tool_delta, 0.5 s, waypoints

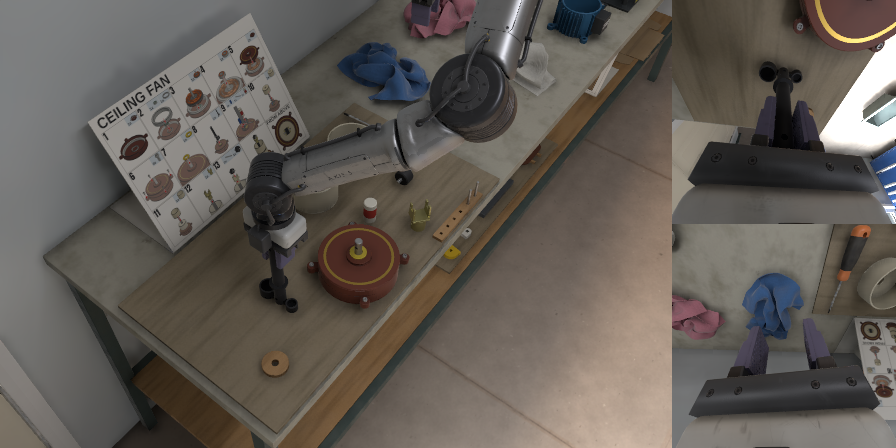R 187 857 1274, 0 100 0, -42 0 -91, 45. L -100 954 713, 0 100 0, 79 0 -62, 22. Base. Camera 1105, 0 78 63, 100 0 0

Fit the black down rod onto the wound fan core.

R500500500 L530515438500500500478
